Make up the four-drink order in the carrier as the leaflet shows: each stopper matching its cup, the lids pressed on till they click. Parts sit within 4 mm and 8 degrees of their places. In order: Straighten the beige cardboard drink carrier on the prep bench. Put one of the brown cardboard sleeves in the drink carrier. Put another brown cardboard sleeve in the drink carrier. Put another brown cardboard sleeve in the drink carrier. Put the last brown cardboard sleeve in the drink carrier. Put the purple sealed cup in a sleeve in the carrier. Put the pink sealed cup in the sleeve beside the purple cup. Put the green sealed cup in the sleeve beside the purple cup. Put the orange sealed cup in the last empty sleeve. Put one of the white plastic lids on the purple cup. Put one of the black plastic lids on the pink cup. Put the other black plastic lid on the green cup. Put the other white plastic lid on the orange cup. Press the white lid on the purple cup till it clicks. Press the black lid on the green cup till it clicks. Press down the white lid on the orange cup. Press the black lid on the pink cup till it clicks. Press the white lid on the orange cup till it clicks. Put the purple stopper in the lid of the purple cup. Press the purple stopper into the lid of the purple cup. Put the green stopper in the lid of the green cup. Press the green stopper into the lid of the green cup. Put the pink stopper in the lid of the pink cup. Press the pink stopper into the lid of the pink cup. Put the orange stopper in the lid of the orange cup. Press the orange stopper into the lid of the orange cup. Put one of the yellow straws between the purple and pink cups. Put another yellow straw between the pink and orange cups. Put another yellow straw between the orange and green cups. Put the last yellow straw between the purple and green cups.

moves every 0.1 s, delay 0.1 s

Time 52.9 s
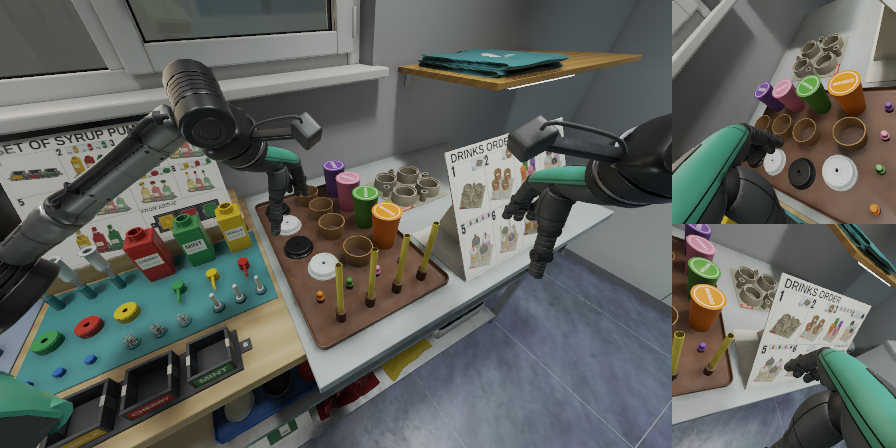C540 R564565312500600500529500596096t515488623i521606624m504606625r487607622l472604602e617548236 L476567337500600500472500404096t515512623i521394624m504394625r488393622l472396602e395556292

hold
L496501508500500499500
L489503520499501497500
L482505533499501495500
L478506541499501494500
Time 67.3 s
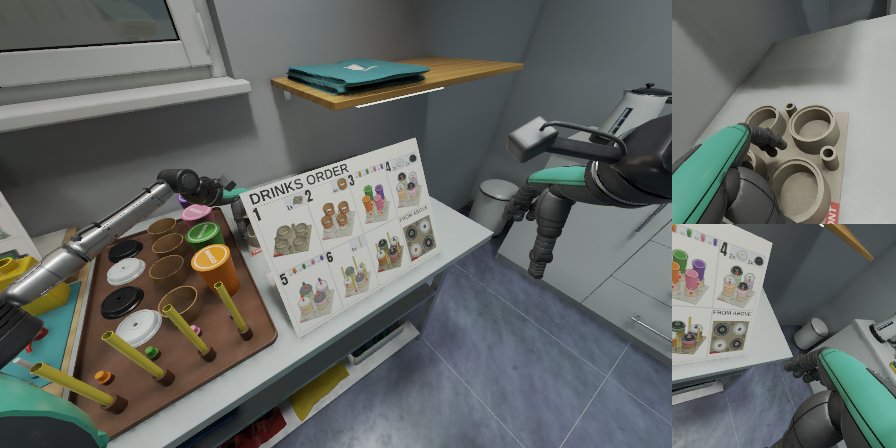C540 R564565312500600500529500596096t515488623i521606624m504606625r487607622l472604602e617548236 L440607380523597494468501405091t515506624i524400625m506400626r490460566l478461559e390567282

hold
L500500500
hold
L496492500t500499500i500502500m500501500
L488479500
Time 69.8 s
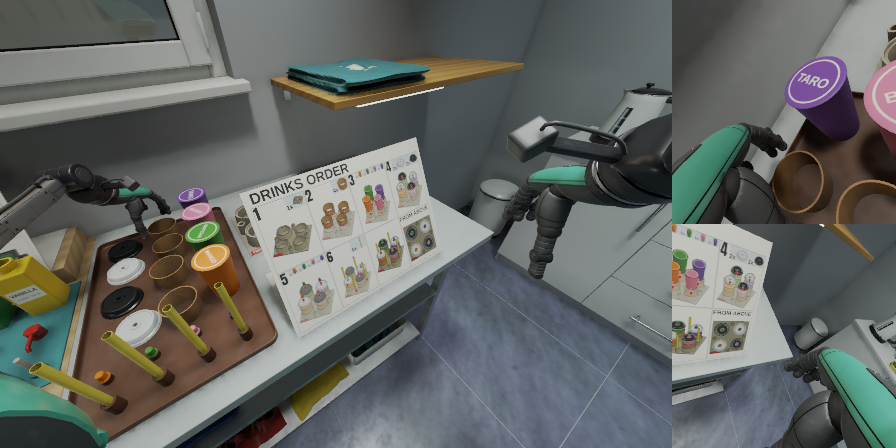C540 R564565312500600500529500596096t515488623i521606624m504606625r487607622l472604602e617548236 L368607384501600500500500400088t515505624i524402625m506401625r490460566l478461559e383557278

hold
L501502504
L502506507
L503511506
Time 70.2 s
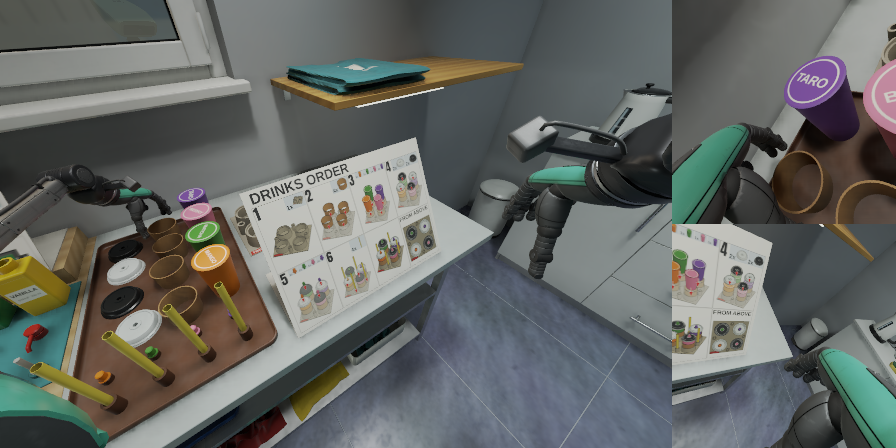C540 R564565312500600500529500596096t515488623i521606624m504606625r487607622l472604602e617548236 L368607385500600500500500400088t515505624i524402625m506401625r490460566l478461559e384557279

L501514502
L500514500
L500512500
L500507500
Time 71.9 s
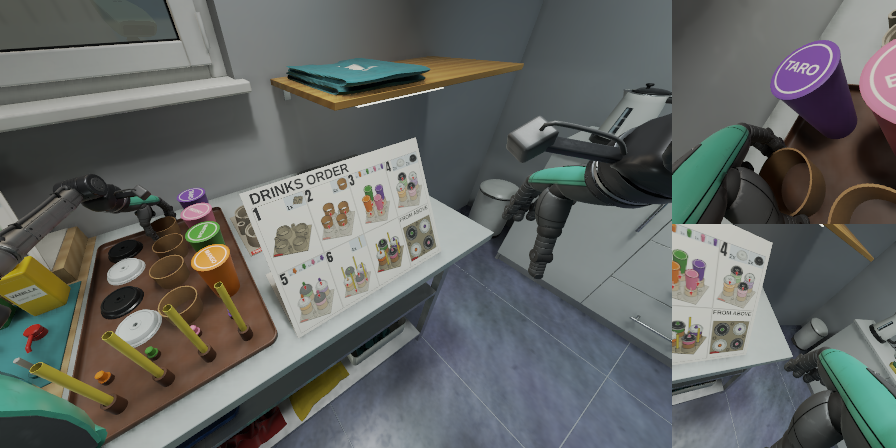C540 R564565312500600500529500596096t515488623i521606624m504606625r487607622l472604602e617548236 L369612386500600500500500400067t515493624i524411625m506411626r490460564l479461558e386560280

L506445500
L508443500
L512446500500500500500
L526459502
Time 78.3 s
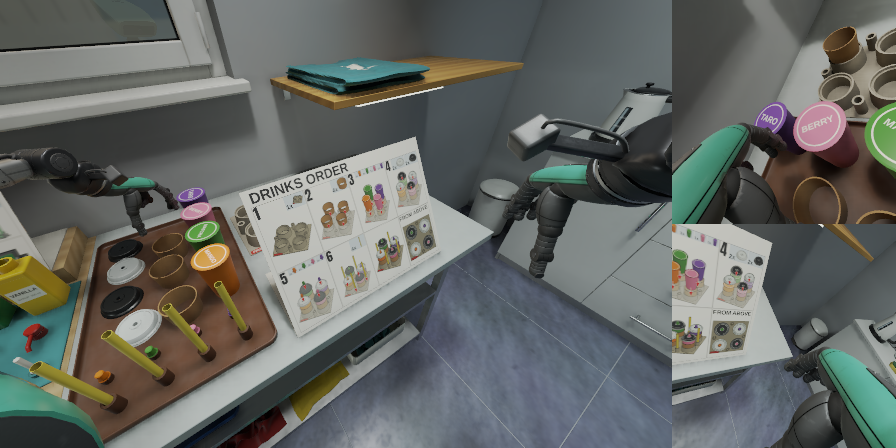C540 R564565312500600500529500596096t515488623i521606624m504606625r487607622l472604602e616548236 L384595368500600500482500402088t515505624i523402625m506402626r490460566l478461559e374530263

L497523498
L499508499
hold
hold
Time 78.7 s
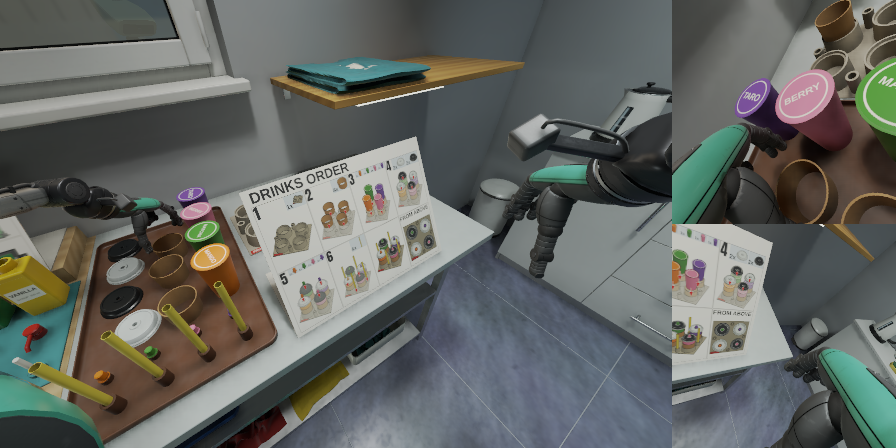C540 R564565312500600500529500596096t515488623i521606624m504606625r487607622l472604602e617548236 L382606367500600500482500402088t515505624i523402625m506402626r490460566l478461559e374533264

hold
hold
L500511498
L500521497
L500523497
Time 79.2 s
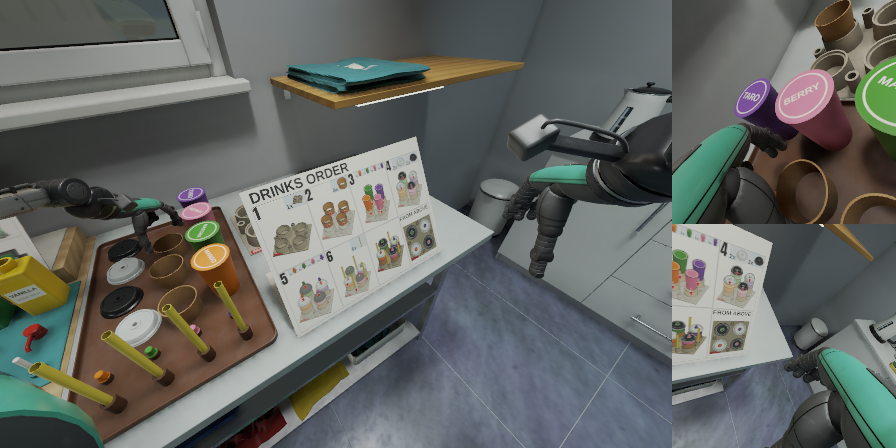C540 R564565312500600500529500596096t515488623i521606624m504606625r487607622l472604602e617548236 L382607367500600500482500402088t515505624i523402625m506402626r490460566l478461559e374533264

L499516499
L500509500
hold
hold
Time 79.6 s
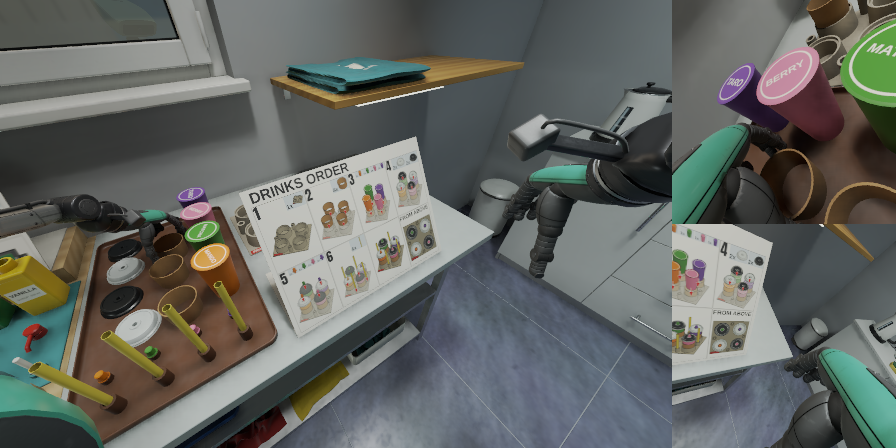C540 R564565312500600500529500596096t515488623i521606624m504606625r487607622l472604602e617548236 L382615366500600500482500402088t515505624i523402625m506402626r490460566l478461559e374536265

hold
Lt500493500i500506500m500505499
Lt500487500i500511500m500510499
Lt500491500i500507500m500507500
Li500502500m500502500r500500499l501500499
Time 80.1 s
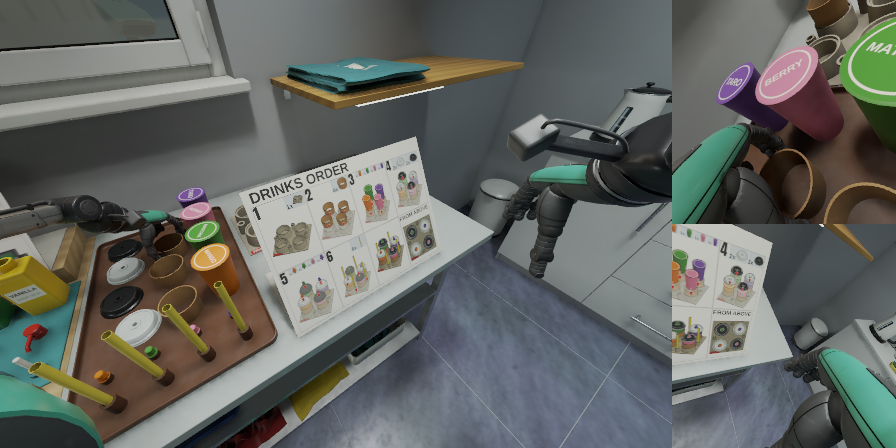C540 R564565312500600500529500596096t515488623i521606624m504606625r487607622l472604602e617548236 L382615366500600500482500402071t515496624i523410625m506409625r490460566l478461559e374536265

Lt500496500i500502500m500502500r500500498l501500498
Lr500500497
R507500496500503500500 L500491500l500500498
R520500490500509500500 L501475500t500496500i500503500m500502500r500499498
R532500484500514500500 L502459500
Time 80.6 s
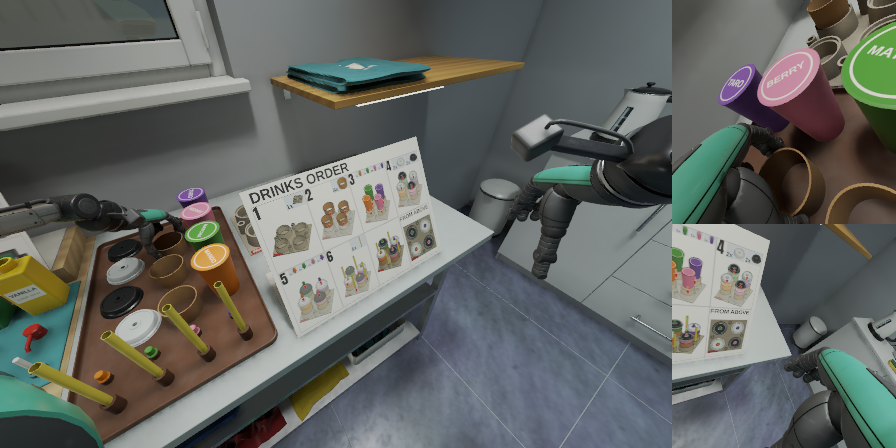C540 R566565311500600500531500595096t515488623i521606624m504606625r487607622l472604602e617548235 L382613366500600500482500402067t515493624i524411625m506411625r490460563l479461557e374536264

R537500479500517500500 L505448500
R538499477500518500500 L505444501
R537499476500518500500 L506443502
R534500476499517500500 L514452505
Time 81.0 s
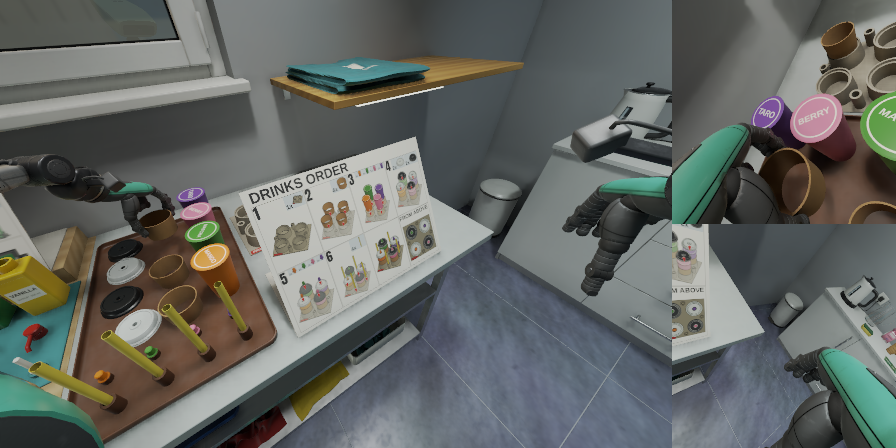C540 R580565303500600501553499585096t515488623i521606624m504606625r487607622l472604602e620546223 L384592367500600500482500402066t515493624i524411625m506411625r490459562l479461556e374528262

R530500475499516500500 L529465510500501499500
R522500481499512500500 L541480516500502499500
R511500491500506499500 L547491519500503500500e507557528
R503500499500502499500 L549498520500503500500
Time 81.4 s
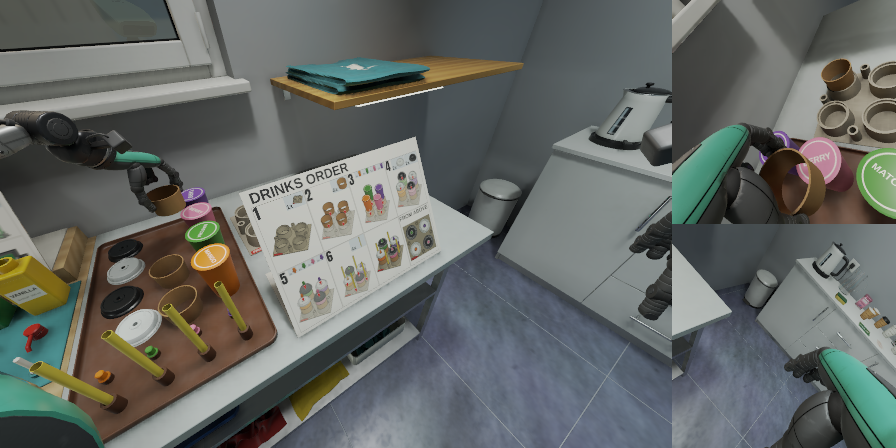C540 R591565294500600500569500573096t515488623i521606624m504606625r487607622l472604602e622542211 L397579372500600500480500402066t515493624i524412625m506411625r490459562l479461556e374532265

L552499521500504500500
L552501520500504500500
L553503520500505500500
L542504515500504500500
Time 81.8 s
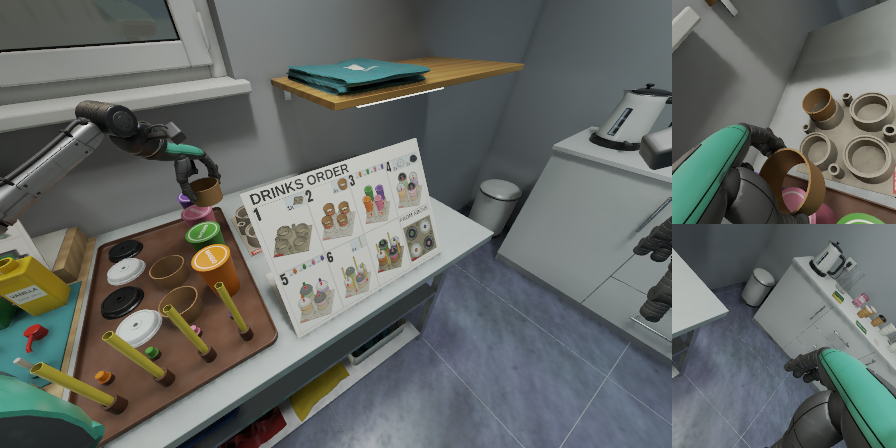C540 R591565294501600500569500572096t515488623i521606624m504606625r487607622l472604602e622542210 L418579380500600500474500403066t515493624i524412625m506412625r490459562l479461556e383554279

L521503508
L504501502
hold
hold
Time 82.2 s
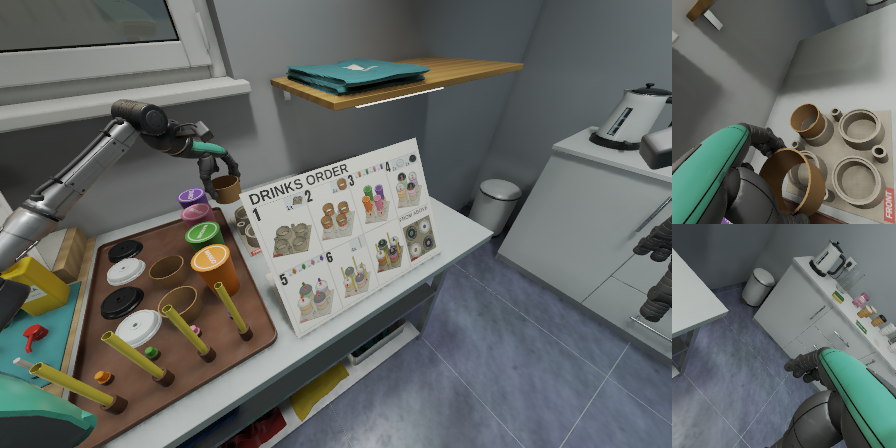C540 R591565294501600500569500572096t515488623i521606624m504606625r487607622l472604602e622542210 L426580383500600500472500404066t515493624i524412625m506412625r490459562l479461556e390559286

Li500503500m500503500
hold
Le495490499
L501499500e492483497
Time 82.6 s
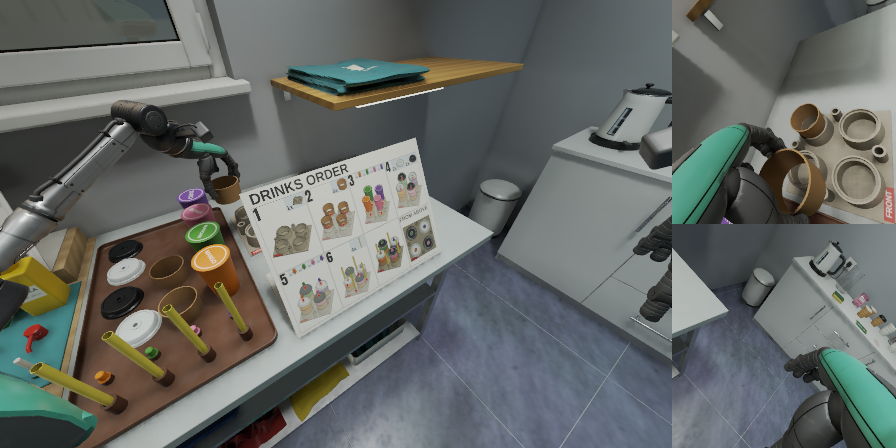C540 R591565294500600500569500572096t515488623i521606624m504606625r487607622l472604602e622542210 L426580383500600500472500404065t515493624i524412625m506413625r490459562l479461556e389559285

Le492480497
Le494482498
L500499500e494483497
Le495484498
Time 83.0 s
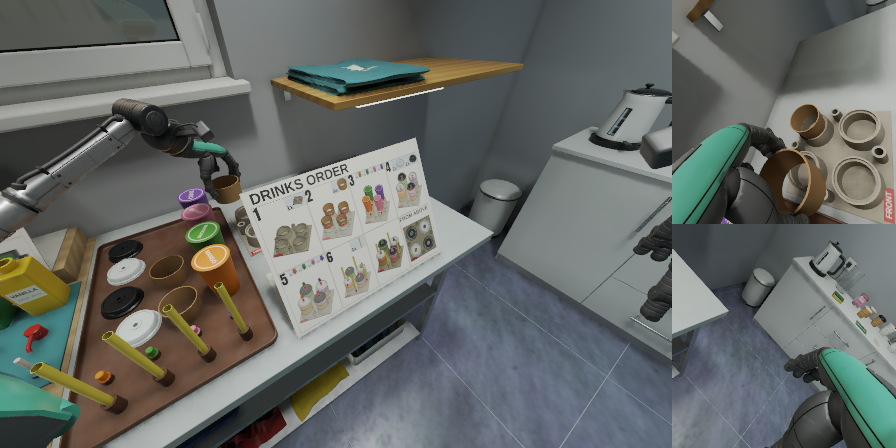C540 R591565294501600500569499572096t515488623i521606624m504606625r487607622l472604602e622542210 L426580383500600500472500404065t515493624i524413625m506413625r490459562l479461556e386551285

R500499500 Le496485498
L501499500e497486498
Le498487499
L500499500e498489498
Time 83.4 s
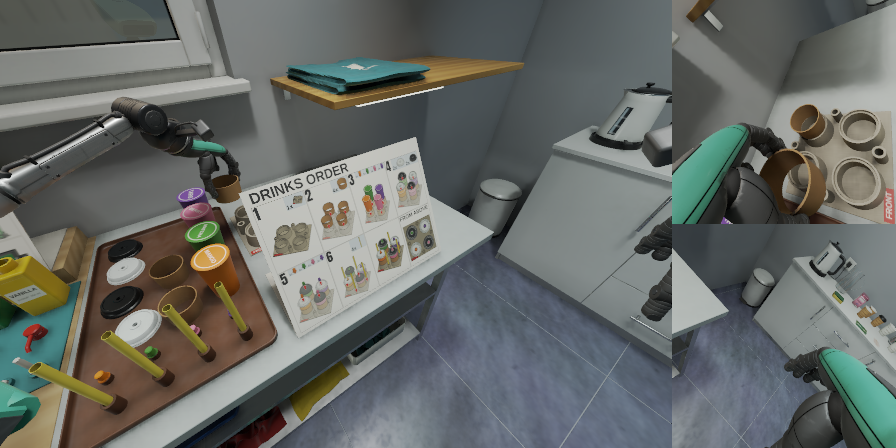C540 R591565294501600500569500572096t515488623i521606624m504606625r487607622l472604602e622542210 L426580383500600500472500404065t515493624i524413625m506413625r490459562l479461556e385545284

L500499500e499489500
Lt501496500m500501500e499493499
hold
hold
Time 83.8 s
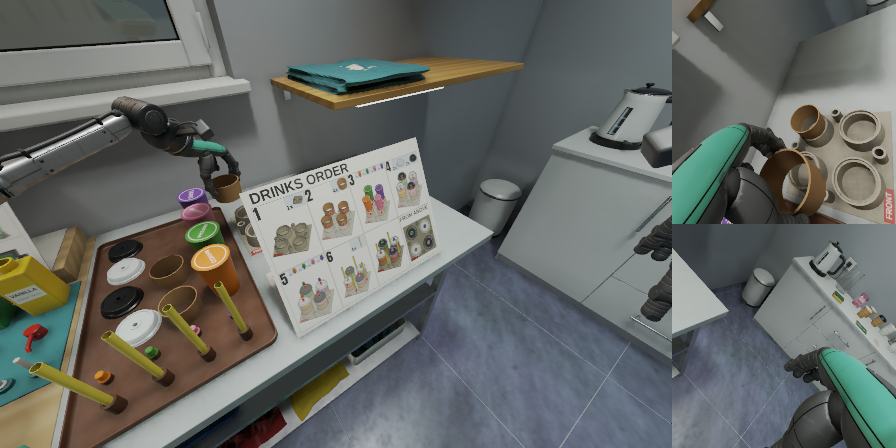C540 R591565294500600500569500572096t515488623i521606624m504606625r487607622l472604602e622542210 L426580383500600500472500404065t516493624i524413625m506413625r490459562l479461556e384541283

hold
L501499500500501500500t500497500 B500500501
L502500501i500501500 B501499503
L504500501500501500500t500498500 B502498505
L505500501500501500500r500500501l500500501 B504497507
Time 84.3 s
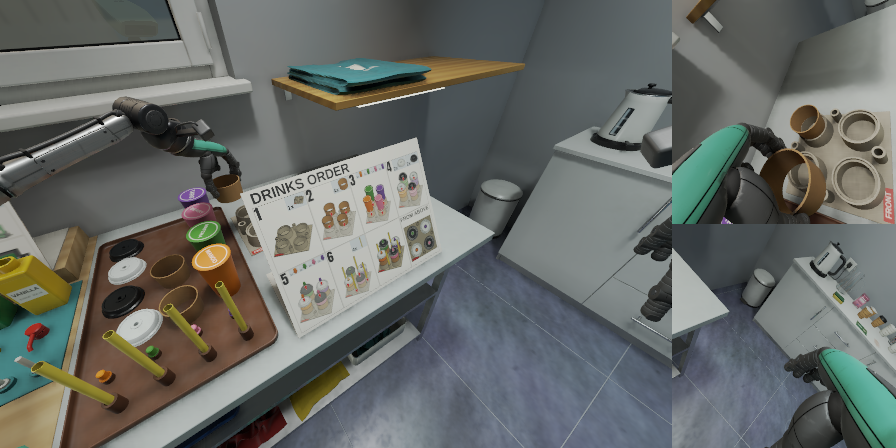C540 R591565294501600500569499572096t515488623i521606624m504606625r487607622l472604602e622542210 L427580383501600500471500404065t516492624i524412625m506413625r490459562l479461556e385541284

L507499501500502501500 B504497509
L509500501500503500500 B505497511
L510500502500503500500 B506496512
L510500501500503500500 B507495514
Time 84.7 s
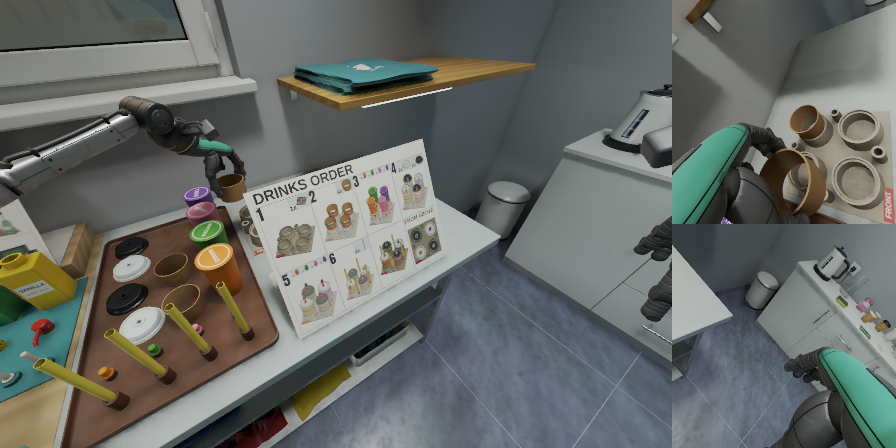C540 R591565294500600500569500572096t515488623i521606624m504606625r487607622l472604602e622542209 L430580383500600500468500405065t516493624i524412625m506413625r490459563l478461557e385541285

L512500502500503500500 B507494516
L514499502500503500500 B508494518
L514499501501504500500 B509494519
L515499501501504500500t499497500 B509493521
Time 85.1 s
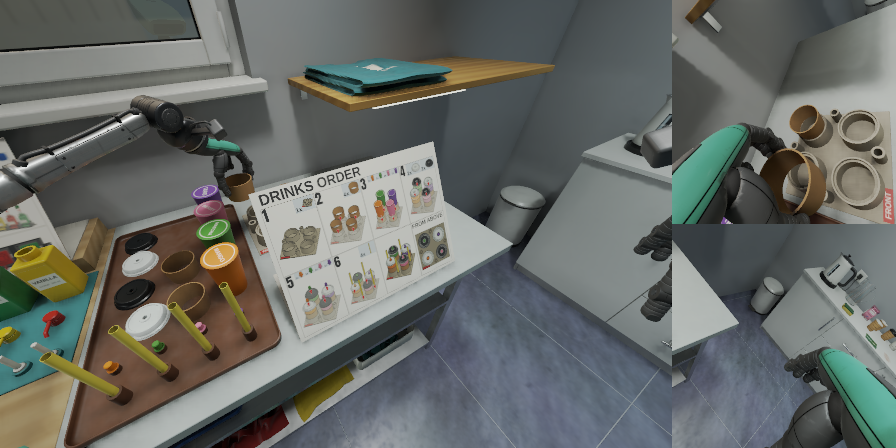C540 R591565294500600500569500572096t515488623i521606624m504606625r487607622l472604602e622542209 L435580384500600500464500407065t516493624i524412625m506413625r490459563l478461557e387542287

L516501501500504500500 B509493522
L517500501500504500500 B510492523
L518499501500505500500t500497500 B511492523
L518500501500505500500 B511492524
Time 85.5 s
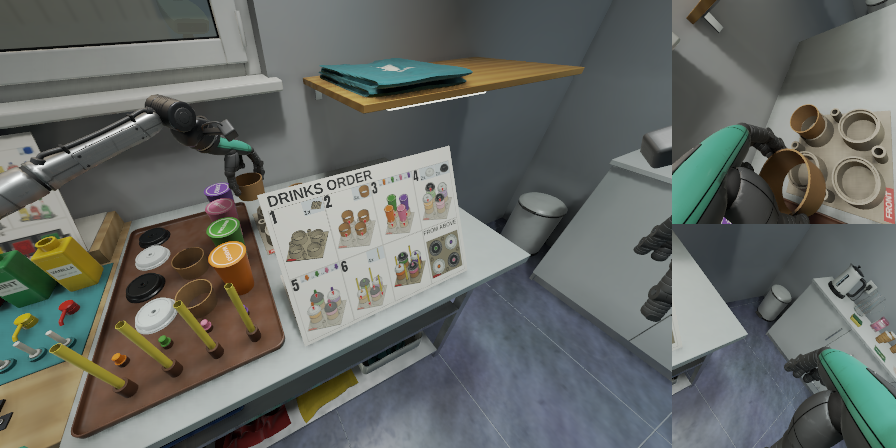C540 R591565294501600500569499572096t515488623i521606624m504606625r487607622l472604602e622542209 L441580384500600500459500409065t515493624i524412625m506413625r490459563l478461557e389542290

L519500500500505500500e506498507 B511492525
L518500499500505500500e505497505 B511492526
L518499499500505499500 B512491526
L519499499500505499500 B512491526
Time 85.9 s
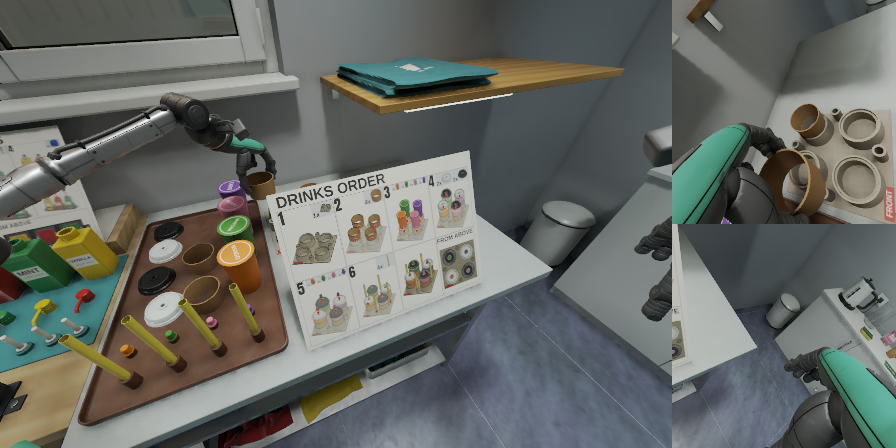C540 R591565294501600500569500572096t515488623i521606624m504606625r487607622l472604602e622542208 L449580384500600500452500412065t515493624i524412625m506413625r490459563l478461557e392542293

L519500499500505500500t501498500 B512491525
L519500499500505500500 B511492525
L518500498500505500500 B511492525
L517500497500505500500t500497500 B511492525
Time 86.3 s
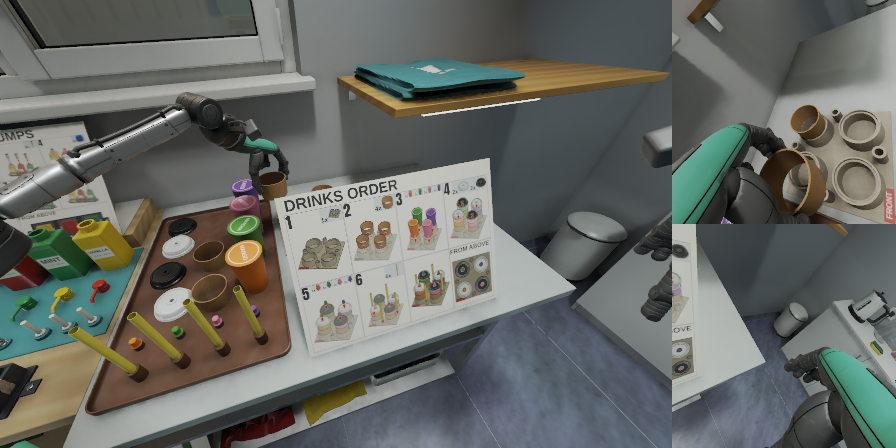C540 R591565294500600500569500572096t515488623i521606624m504606625r487607622l472604602e622542208 L456580384500600500446500416065t516493624i524412625m506413625r490459563l478461557e395542295

L517499497500505500500t500496500i500502500 B511492523
L517499498500504500500 B510493522
L516500498500504500500r500500499 B509493521
L513500497500504500500t500497500 B509493521
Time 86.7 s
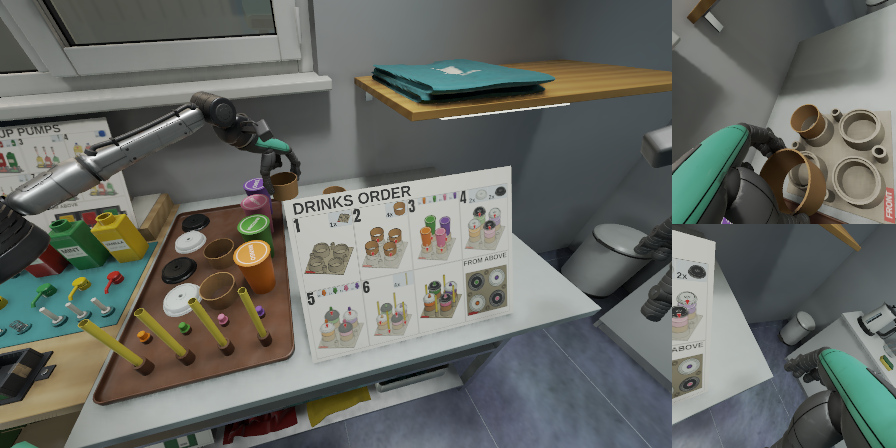C540 R591565294500600500569500572096t515488623i521606624m504606625r487607622l472604602e622542208 L463580383500600500441500419065t516493624i524413625m506413625r490459563l478461557e398543297

L512499496500504500500 B509494519
L512499497500503500500t500498500i500501500r500500501 B508494517
L512500498500503500500 B507495515
L510500497500503500500 B506495514
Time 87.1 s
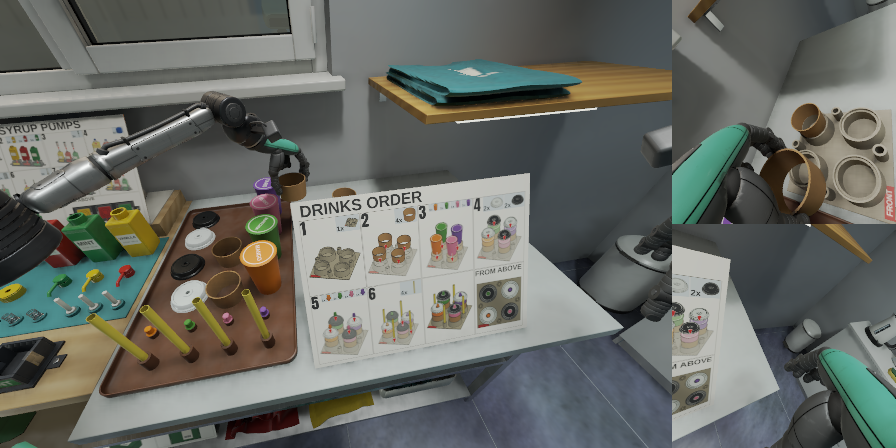C540 R591565294501600500569500572096t515488623i521606624m504606625r487607622l472604602e622542209 L469580381500600500437500423065t516493624i524412625m506413625r490459563l478461557e400543299

L509499497500503500500 B506496513
L506500498 B505496511
L505499498500501499500 B504497509
L505500498500501499500 B502498506
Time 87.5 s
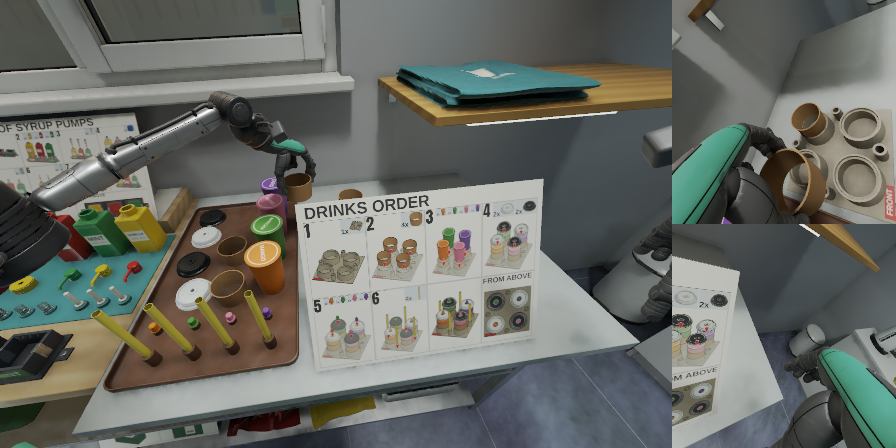C540 R591565294501600500569500572096t515488623i521606624m504606625r487607622l472604602e622542209 L472580381500600500434500425065t516493624i524412625m506413625r490459564l478461557e401543300

L503499499500501500500l501500501 B502499504
hold
L500499500
hold
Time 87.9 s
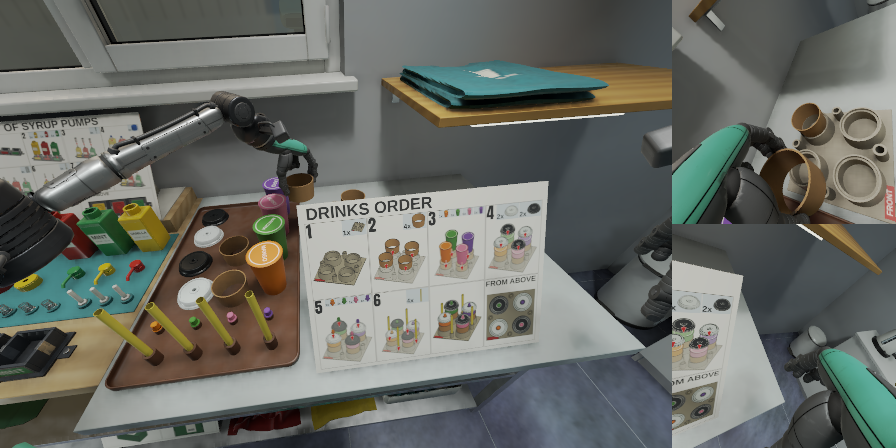C540 R591565294500600500569500572096t515488623i521606624m504606625r487607622l472604602e622542210 L473580380500600500433500426065t516493624i524412625m506413625r490459564l479461558e402544300

hold
L502500499
L512504498
L525510497
L536516497
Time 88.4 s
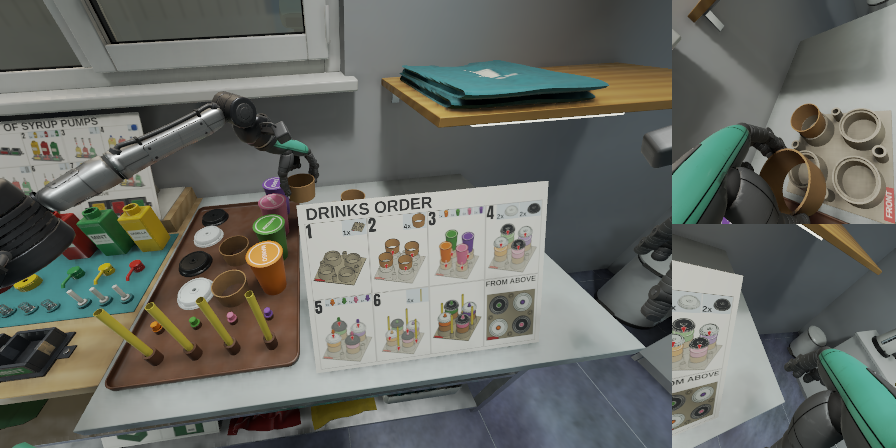C540 R591565294501600500569499572096t515488623i521606624m504606625r487607622l472604602e623542210 L475580380500600500433500425065t516493624i524412625m506413625r490459564l479461558e403544301

L542519496500499500500
L544522495
L543524495
L542525495e526507511
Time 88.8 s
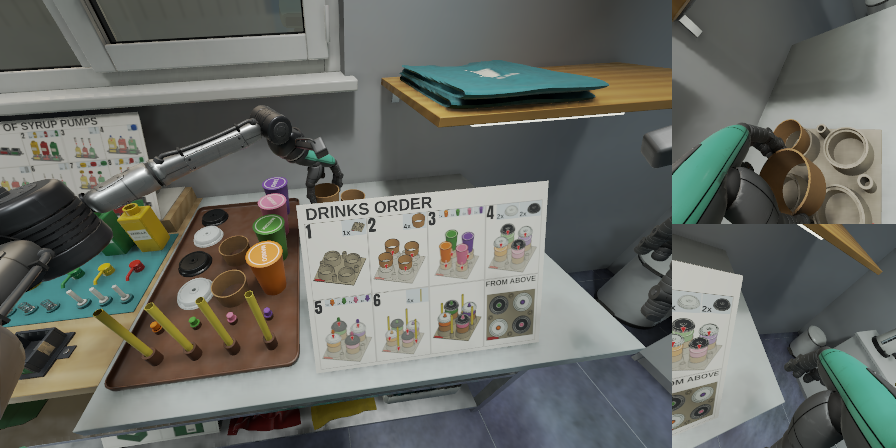C540 R591565294501600500569500572096t515488623i521606624m504606625r487607622l472604602e622542210 L491588378500600500434500425065t516493624i524412625m506413625r490459564l479461558e411547305

L540526496500499500500
L536524496
L529520497
L516512498
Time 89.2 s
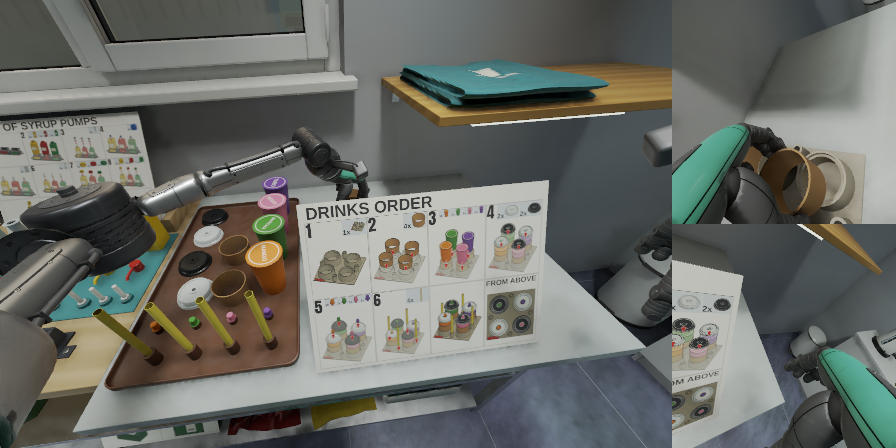C540 R591565293501600500569500572096t515488623i521606624m504606625r487607622l472604602e622542210 L507598376500600499434499425065t516493624i524412625m506413625r490459564l479461558e422550309

hold
hold
hold
hold
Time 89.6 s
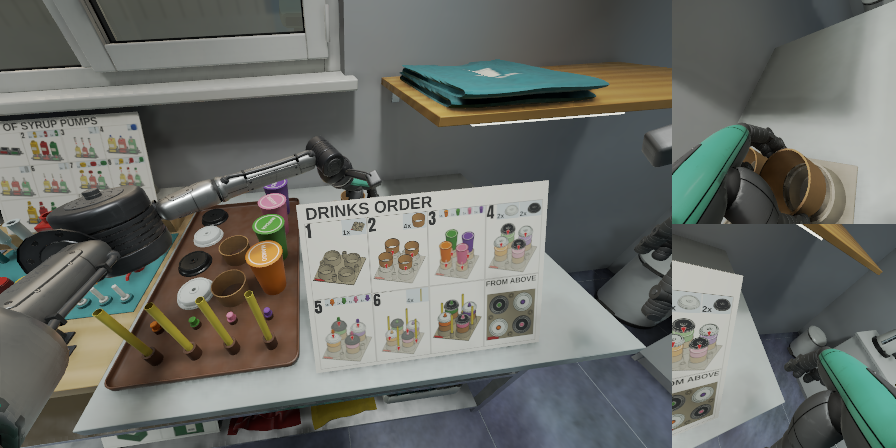C540 R591565294501600500569500572096t515488623i521606624m504606625r487607622l472604602e622542210 L511601376500600500434500425065t516493624i524412625m506413625r490459564l479461558e425552310

hold
L501506499503500501500
L500512498505500502500
L500514498
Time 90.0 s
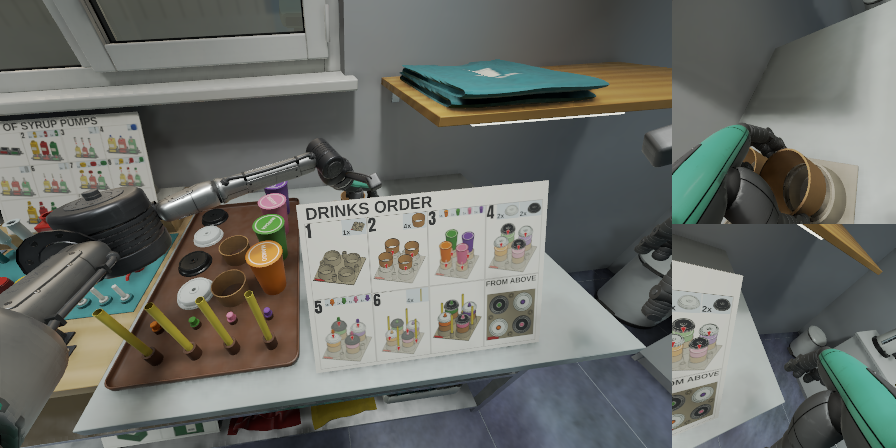C540 R591565294500600500569500572096t515488623i521606624m504606625r487607622l472604602e622542210 L511603376499600502434501425065t516493624i524412625m506413625r490459564l479461558e425552309

L500510499501500501500t499498500
hold
hold
hold
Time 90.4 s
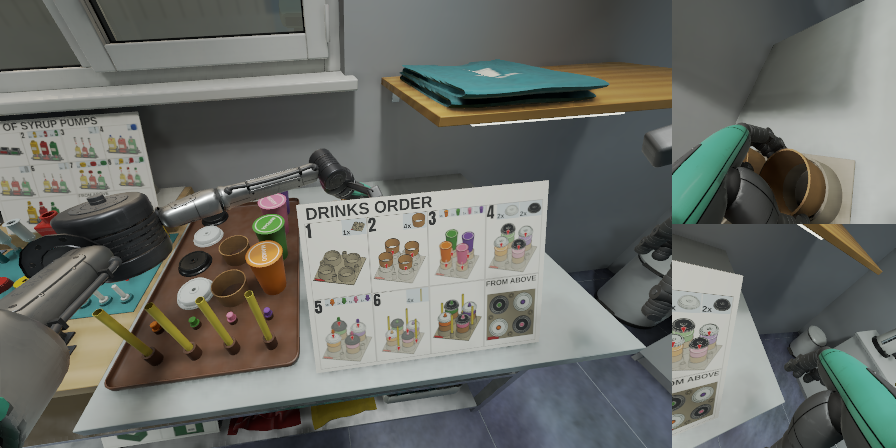C540 R591565294500600500569500572096t515488623i521606624m504606625r487607622l472604602e622542210 L511606375498600504434502425065t515493624i524412625m506413625r490459564l479461558e425554309

Lt500497501l500500499
hold
L500500500t500498500m500501500
Lt500500499i500499500m500501500l500500501
Lt500501499m500499500
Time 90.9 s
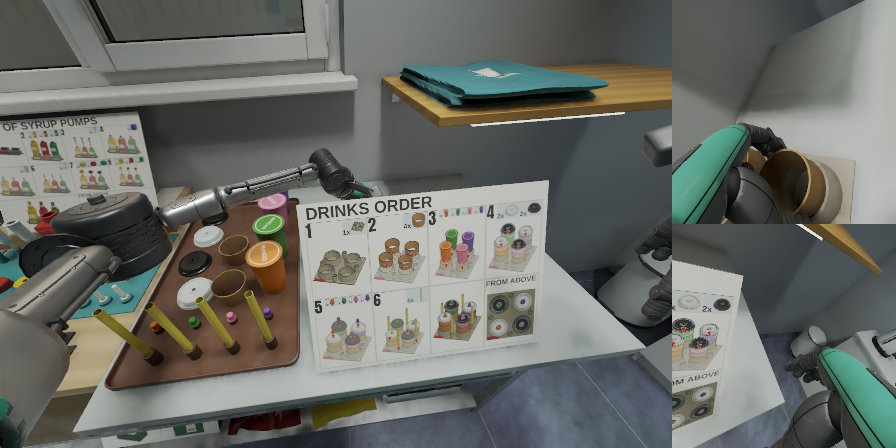C540 R591565294500600500569500572096t515488623i521606624m504606625r487607622l472604602e622542210 L511606375498600504434502425066t515493624i524412625m506413625r490459564l479461557e425554309

Lt500502500i500498500m500498500
Lt500502500i500497500m500497500
Lt500503500i500497500m500497500
Lt500508500i500492500m500492500r500500501
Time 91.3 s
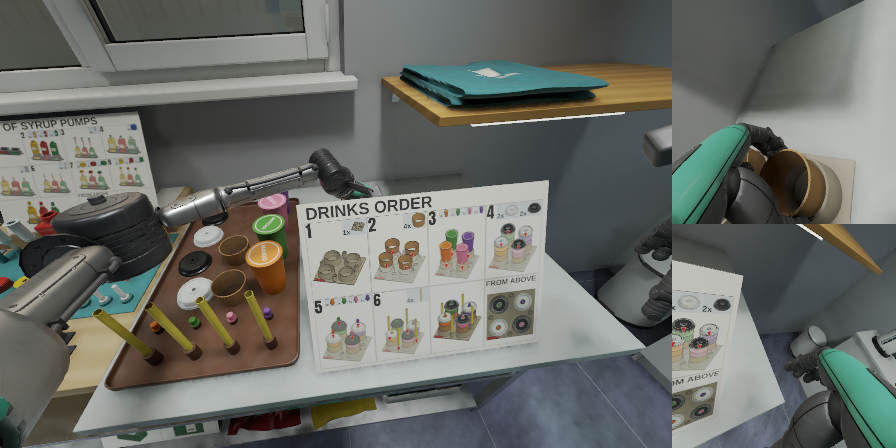C540 R591565294500600500569500572096t515488623i521606624m504606625r487607622l472604602e622542210 L511607375498600504434502425070t515495624i524410625m506410625r490459564l479461558e425554309

Lt500509500i500492500m500492500l500500501
Lr500501502
hold
hold
hold
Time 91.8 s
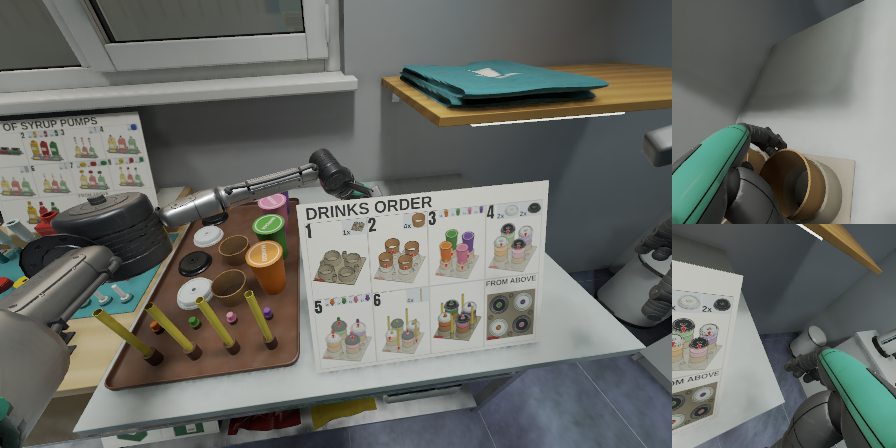C540 R591565294500600500569500572096t515488623i521606624m504606625r487607622l472604602e622542210 L511607375498600504434502425088t515505624i524401625m506402625r490460566l479461559e425554309

L496492499
L491477498
L478468496500497500500
L463470493500491500500e467485490
L453477491500485499500e462487486
